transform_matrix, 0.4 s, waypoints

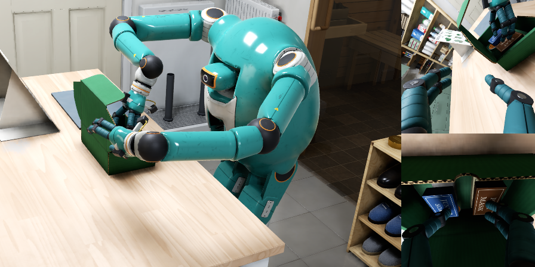R 488 1 65, 48 8 -88, -6 100 6, 62, tips 0 -40 145, 12 40 146, -12 39 147. L 610 200 172, 16 -93 -32, -61 16 -77, 62, tips 0 40 146, 12 -39 147, -12 -39 147. Base. Camera 1115 1517 900, -47 -77 -44, -87 49 7
right matrix: -0.878 -0.056 0.476 0.488 -0.021 0.997 0.078 0.001 -0.479 0.058 -0.876 0.065; gripper: 0.062; thumb: 0.000 -0.040 0.145; index: 0.012 0.040 0.146; middle: -0.012 0.039 0.147
left matrix: -0.776 -0.611 0.159 0.610 -0.320 0.164 -0.933 0.200 0.544 -0.775 -0.322 0.172; gripper: 0.062; thumb: 0.000 0.040 0.146; index: 0.012 -0.039 0.147; middle: -0.012 -0.039 0.147
base: 0.000 0.000 0.000

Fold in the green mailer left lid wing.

right matrix: -0.885 -0.053 0.462 0.487 -0.015 0.996 0.085 0.000 -0.465 0.068 -0.883 0.054; gripper: 0.063; thumb: 0.000 -0.042 0.146; index: 0.012 0.038 0.147
left matrix: -0.805 -0.567 0.175 0.595 -0.316 0.159 -0.935 0.160 0.503 -0.808 -0.307 0.174; thumb: 0.000 0.040 0.145; index: 0.012 -0.039 0.146; middle: -0.012 -0.039 0.146
